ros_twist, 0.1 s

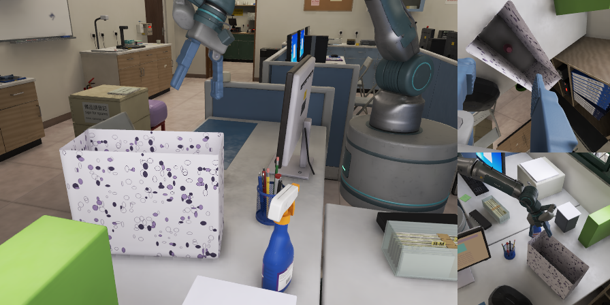R 580 491 401, 38 30 -88, 62 62 48, 90. Camera 272 1189 543, 25 -89 -37, -96 -27 1

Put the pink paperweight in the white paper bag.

twist: {linear: {x: -0.009, y: -0.013, z: 0.006}, angular: {x: 0.00, y: 0.00, z: 0.00}}
gripper: {position: 0.090}
